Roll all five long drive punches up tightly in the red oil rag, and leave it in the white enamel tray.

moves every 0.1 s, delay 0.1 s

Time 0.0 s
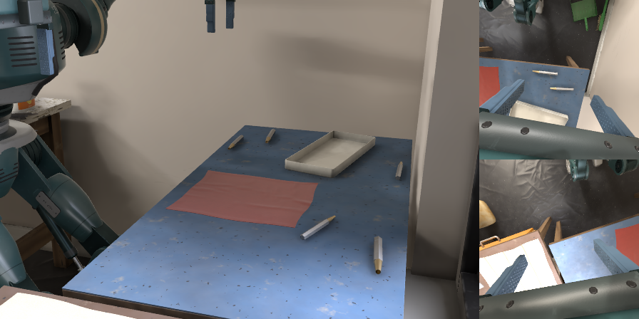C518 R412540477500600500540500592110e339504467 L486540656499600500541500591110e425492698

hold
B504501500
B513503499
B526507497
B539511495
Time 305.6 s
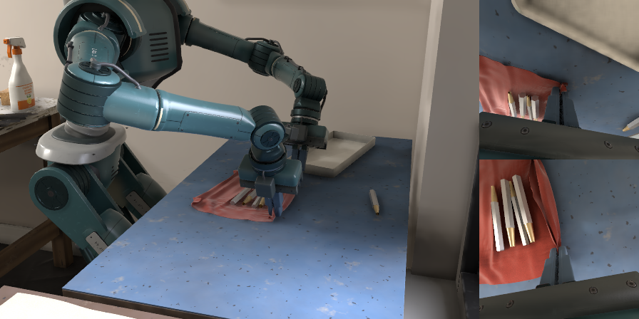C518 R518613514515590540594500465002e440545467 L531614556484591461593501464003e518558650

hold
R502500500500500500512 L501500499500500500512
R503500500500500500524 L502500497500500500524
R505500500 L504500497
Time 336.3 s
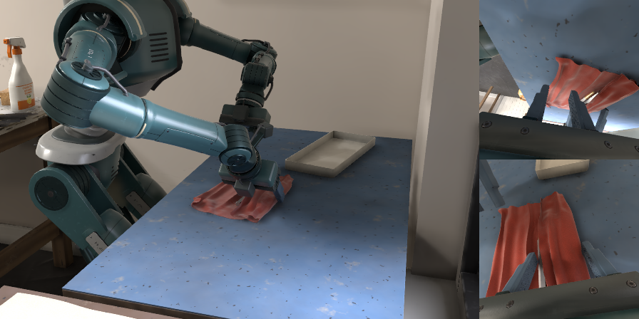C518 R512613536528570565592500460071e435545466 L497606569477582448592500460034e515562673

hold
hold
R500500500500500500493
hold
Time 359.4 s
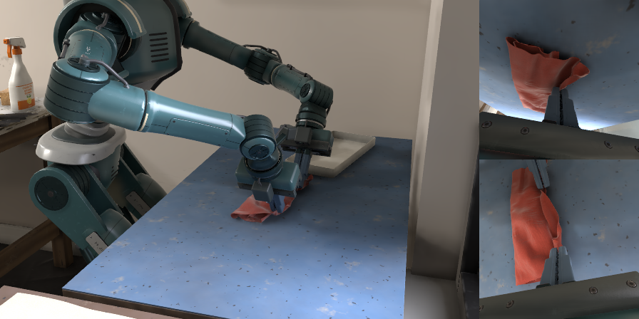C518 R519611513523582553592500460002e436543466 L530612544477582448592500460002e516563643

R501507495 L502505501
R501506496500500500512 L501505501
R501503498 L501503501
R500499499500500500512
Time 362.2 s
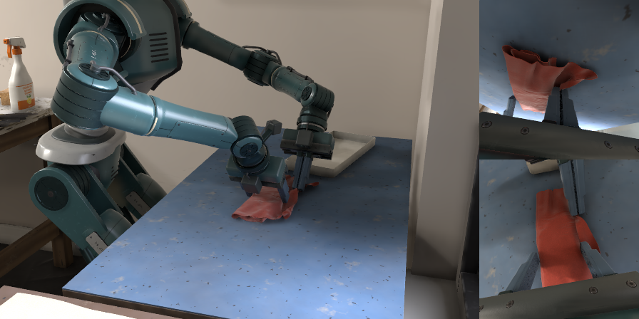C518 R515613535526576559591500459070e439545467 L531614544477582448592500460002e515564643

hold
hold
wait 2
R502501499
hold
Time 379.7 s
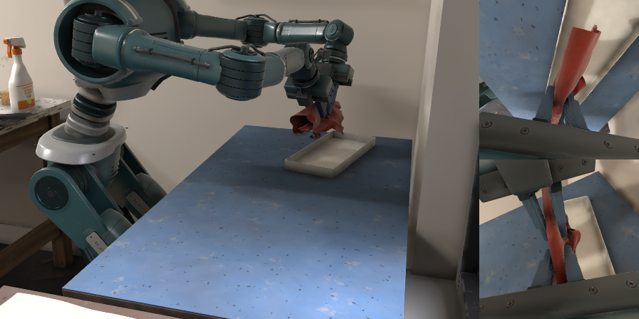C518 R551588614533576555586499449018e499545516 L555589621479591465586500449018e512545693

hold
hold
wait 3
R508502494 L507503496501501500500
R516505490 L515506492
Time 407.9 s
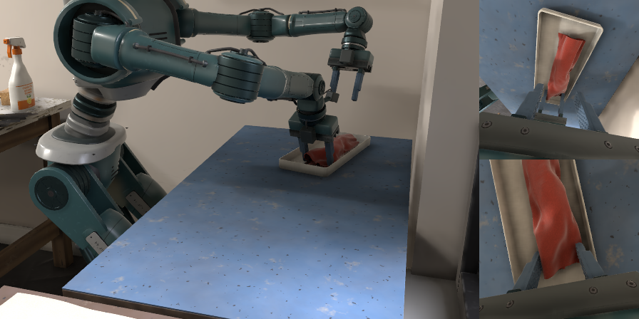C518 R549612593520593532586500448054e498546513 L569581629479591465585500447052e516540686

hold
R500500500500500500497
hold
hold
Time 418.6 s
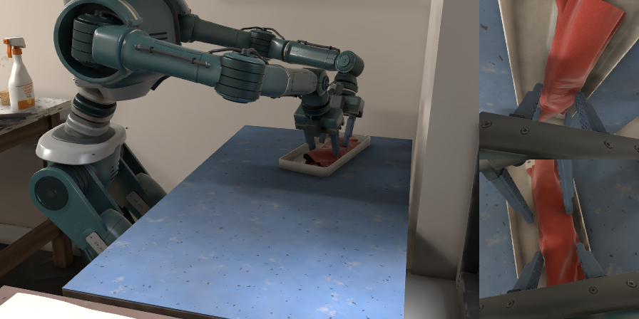C518 R554607599524589539586500449054e499547516 L561607612479591465585500448055e516553681

R497470498 L502468504
R492468495 L506468513e501483507
R486466491 L510467522e500479510
R480467488 L512468527e500481509
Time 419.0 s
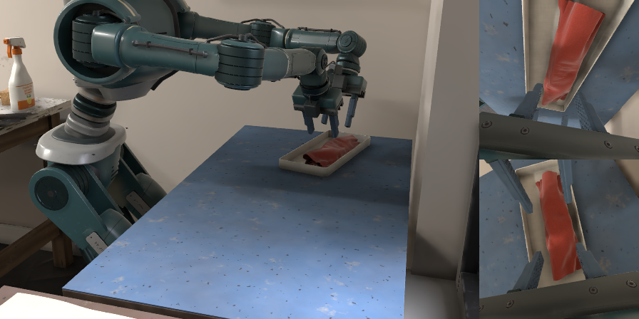C518 R551594598524589539586500449054e498540513 L563594616479591465585500448055e516547683

R479468487 L512469528
R482473489 L510474524
R486479492 L508480519
R492489496 L505489511
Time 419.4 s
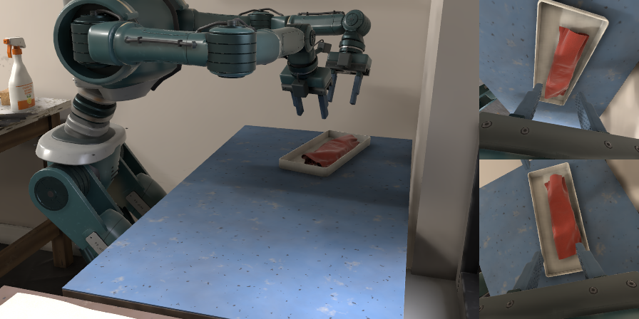C518 R543582592524589539586499449054e495533505 L567582627479591465585500448055e516540686

R497496498 L502496503
hold
hold
hold
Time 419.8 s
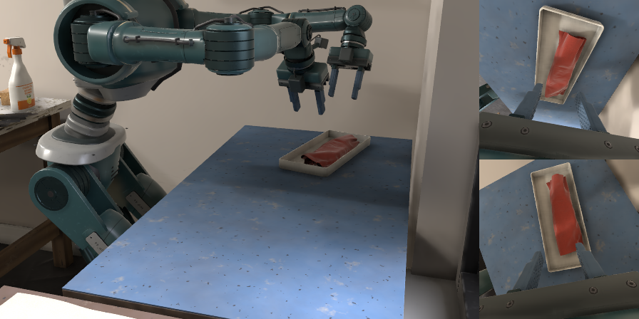C518 R542580592524589539586500449054e494532503 L568580628479591465585500448055e516539687

R508510508501501500520 L498511495500500500520
R517520516 L495523489
R523528522501500499500 L493533484
R525530524502499498500 L493535482
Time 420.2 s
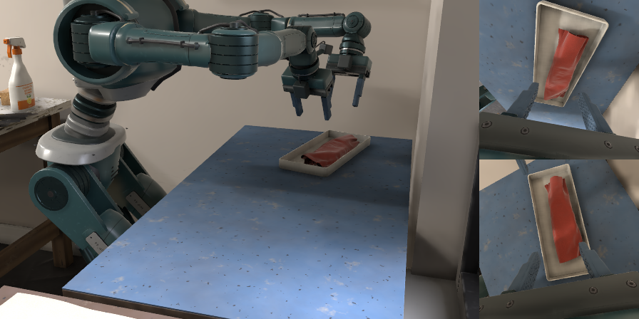C518 R546585596524589540585500448069e496534507 L567586626479591465585500448071e516541686

R525531525502500498500 L493535483
R524531524502500498500 L493533485
R518527518 L495527490
R511523510501500499500 L498521495e500505497
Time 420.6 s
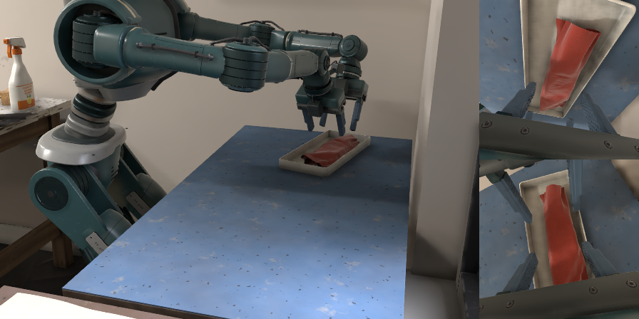C518 R556598606525587542586500448074e500542519 L564600619478591465585500448075e516549684

R506521504 L499519498e500505497
R502522501 L500518500
R500521500 L500518501
R499519500 L500517501
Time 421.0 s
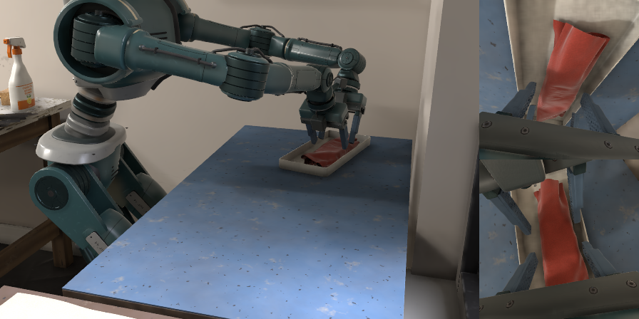C518 R558607608526587543586500448074e501547524 L564608618479591465585500448075e515552682

R498513502 L498512501
R497509502500500500497 L497508502501500500497
R497505502 L498505502
R498503501500500500497 L498503501
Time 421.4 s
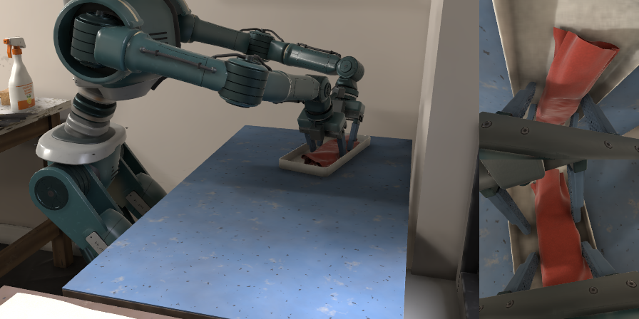C518 R558612608526587543586500448071e500551525 L563613618479591466585500448072e515554682

R500501500500500500497 L500502500500500500497
R501500499500500500497
R502500499500500500497 L502500499500500500497
R502500498500500500497 L502500499
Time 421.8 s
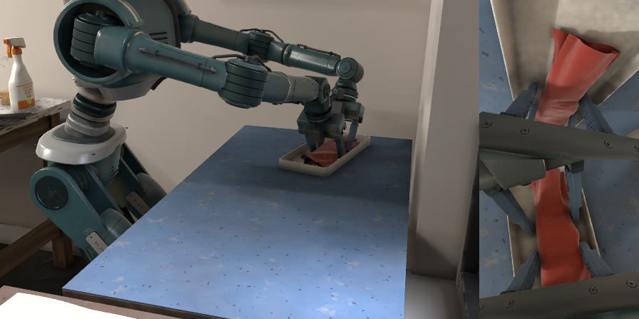C518 R558613608526586543586500448066e500551525 L563614618479591466585500448066e515554682

R502500499500500500497 L501500499500500500497
R501500499500500500497
R500500500500500500497 L500500500500500500497
R500500500500500500497
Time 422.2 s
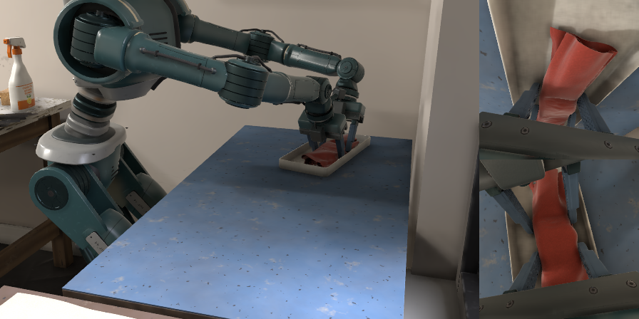C518 R558613608526586543586500448060e500551525 L564614618479591466585500448060e515554682

L500500500500500500497
R500500500500500500497
L500500500500500500497
R500500500500500500509
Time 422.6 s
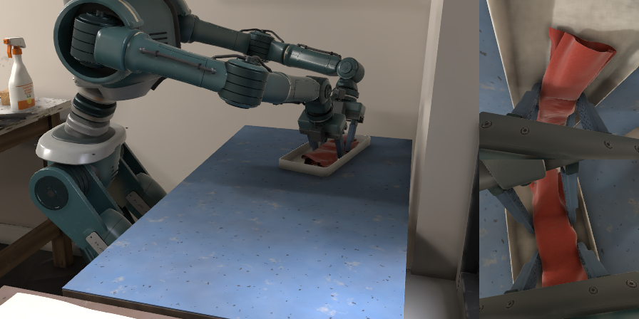C518 R558613608526586543586500448059e500551525 L564614618479591466585500448058e515554682

R500499500 L500500500500500500497
R500497500500500500513
R500490500
R499484499
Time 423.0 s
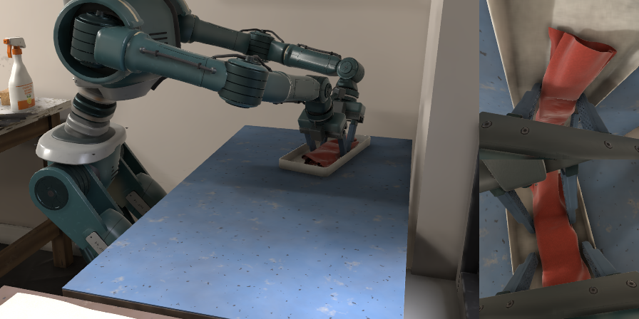C518 R558612608526586543586500448074e500551524 L564614618479591466585500448058e515554682

R494484493498500501500
R490489485496500503500
R485494477494500504500
R483499474494500504500
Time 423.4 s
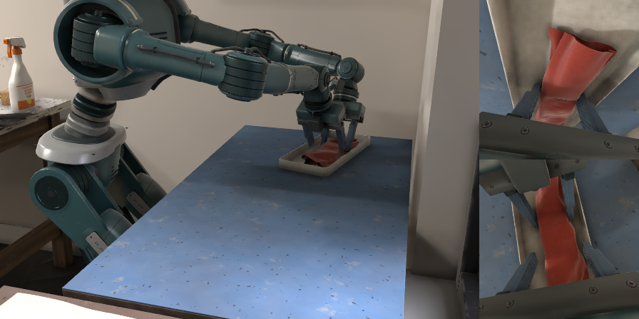C518 R555606604524589540586500448074e500547521 L564614618479591465585500448058e515554682

R485502476494500504500
R488506481495500503500
R493510490
R497513496499500501500
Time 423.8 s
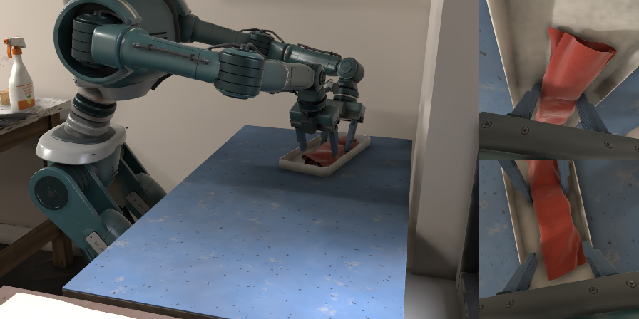C518 R550608595520592532586499448074e498544515 L564614618479591465585500448058e515554682

R499515499
R499514500
R500509500
hold
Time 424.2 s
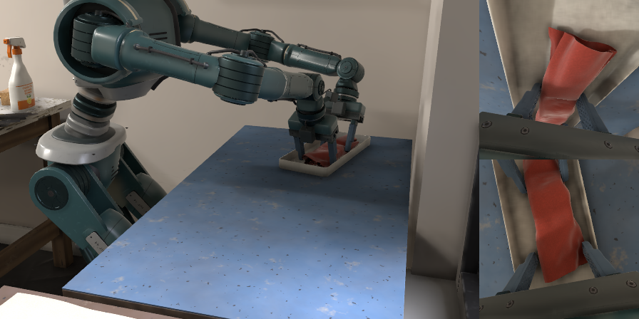C518 R549613594519593532586500448074e498547515 L564614618479591466585500448058e515554682

hold
R500501500500500500495
hold
R500501500500500500495
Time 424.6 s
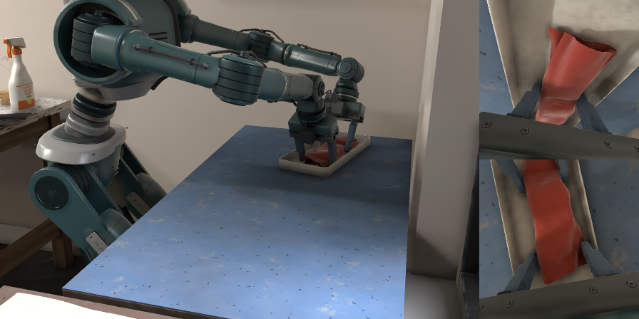C518 R549613594520593532586500448069e498547515 L564614618479591466585500448058e515554682

R500501500500500500495
R500501500500500500495
R500501501500500500495
R499501501500500501495
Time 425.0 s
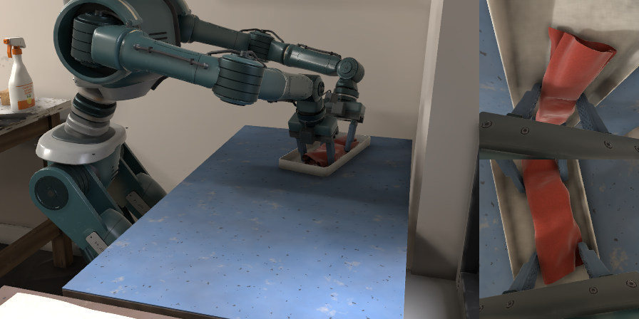C518 R549613594520593532586499448059e498547515 L564614618479591466585500448058e515554682

hold
R500501500501500500495
hold
R501501499500500501495
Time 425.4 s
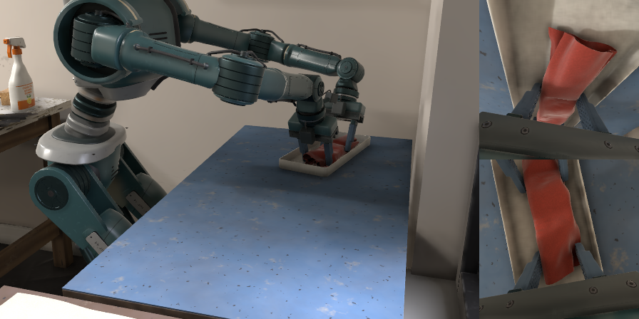C518 R549613594520592532586499448052e498547515 L564614618479591465585500448058e515554682

hold
R500501500500500500495
hold
R500501500500500500495
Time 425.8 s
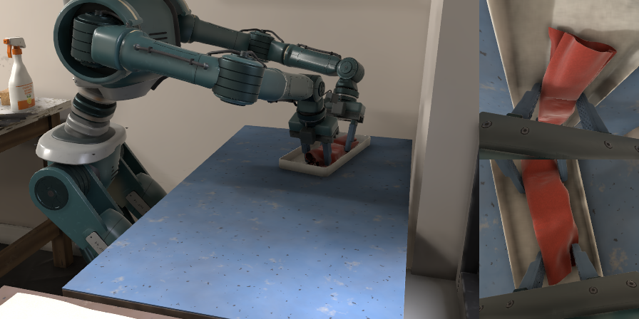C518 R549613594520592532586499448043e498547515 L564614618479591465585500448058e515554682

hold
R500501500500500501495
hold
R500501500500500500495
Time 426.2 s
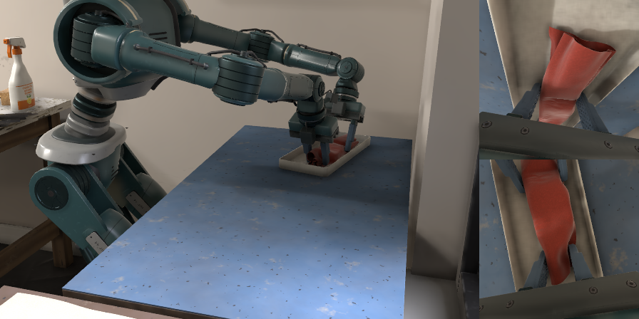C518 R549613594520593532586500448033e498547515 L564614618479591465585500448058e515554682

hold
R500501500500500500495
hold
R500501500500500500497
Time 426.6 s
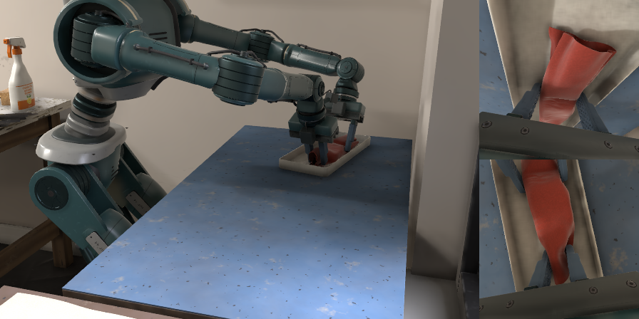C518 R549613594520593532586499448023e498547515 L564614618479591465585500448058e515554682

hold
hold
hold
R501501500500500501497
R501501500500500501496
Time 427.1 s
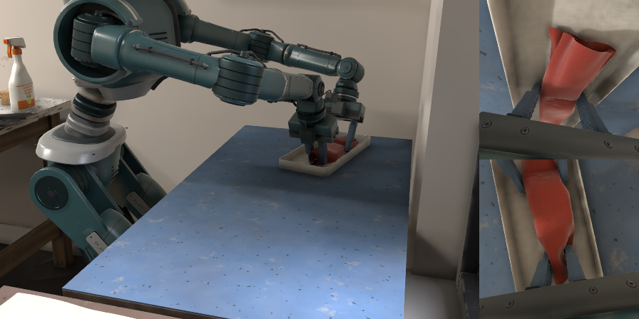C518 R549613594520592532586499448018e498547515 L564614618479591465585500448058e515554682

hold
hold
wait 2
R500499500500500500505 L500499500500500500510
R500497500500500500529 L500497500
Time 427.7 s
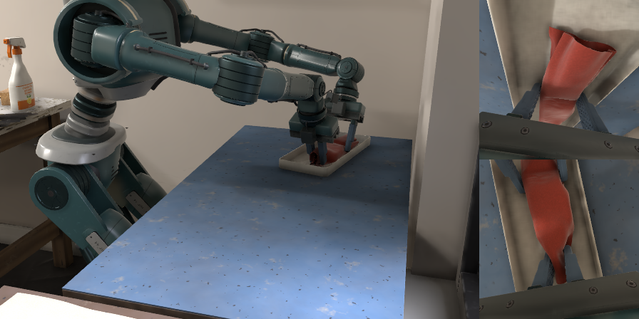C518 R550613594519593532586500449017e498548515 L564614618479591465585500448058e515554682

R500496500 L500495500
R500494500 L500493500
R500494500 L500486500
R501492500e501492499 L500478500
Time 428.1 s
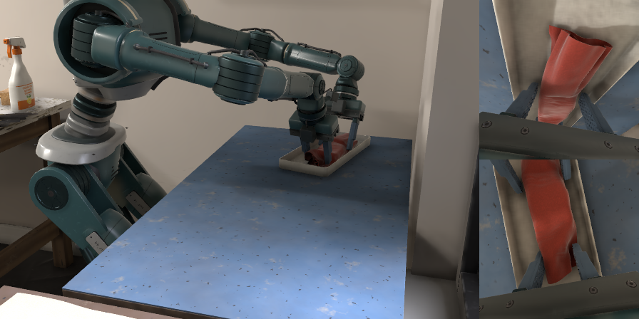C518 R549612594519593532586500449046e498547514 L564612618479592466585500448068e515554682

R500487500 L501472500
R500481501 L501467502e503482504
R500474500 L504465509
R499471499 L507466517
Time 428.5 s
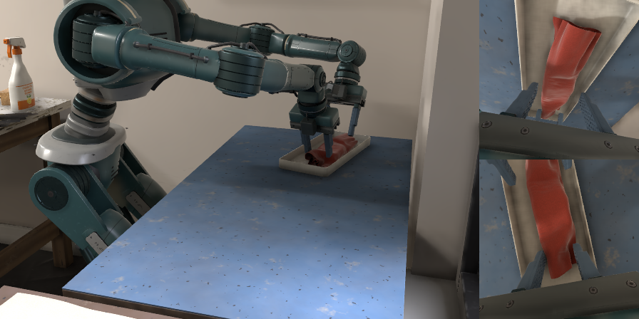C518 R550607594520593532586500449046e498543514 L564601618479592466585500448068e516549684

R495468498500501500500 L509466523
R489467497 L511466525
R485465495 L510471524
R483465495 L507478518
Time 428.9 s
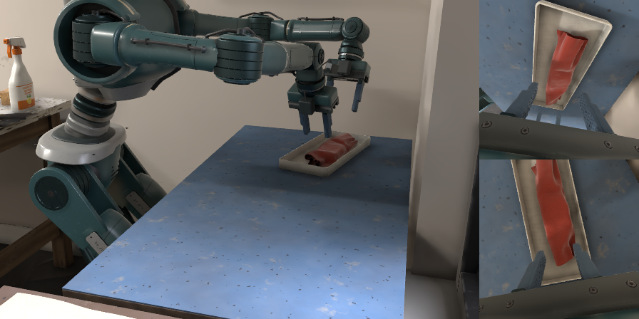C518 R547593593520593532585500448046e498536511 L568586627479592466585500448068e515542687

R485471496 L504488510
R488478496
R493488498
R498496499
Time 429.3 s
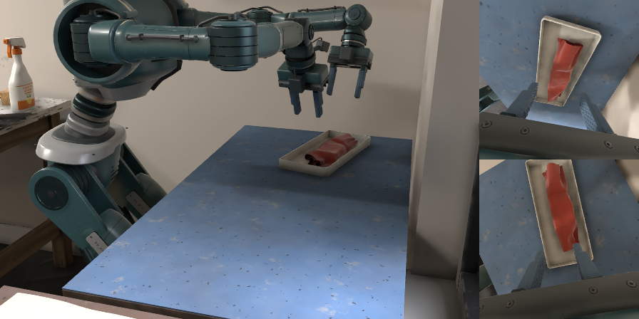C518 R541581591520593532585500448046e495530506 L569580632479591465585500448068e515539688

hold
hold
hold
hold
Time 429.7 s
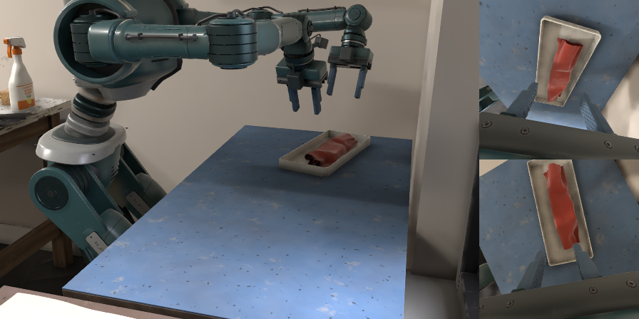C518 R540580591520593532585500448046e495529506 L569580632479592466585500448068e515539688

hold
hold
hold
hold
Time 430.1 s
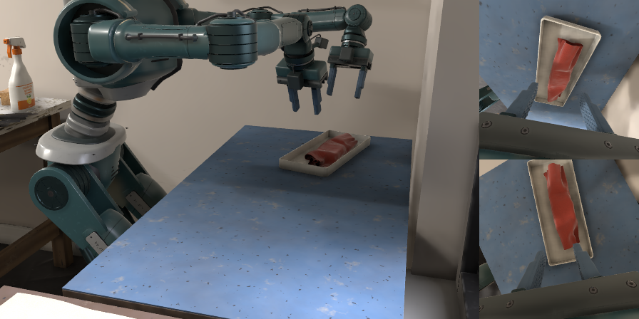C518 R540580591520593532585500448046e495529506 L569580632479592466585500448068e515539688

done
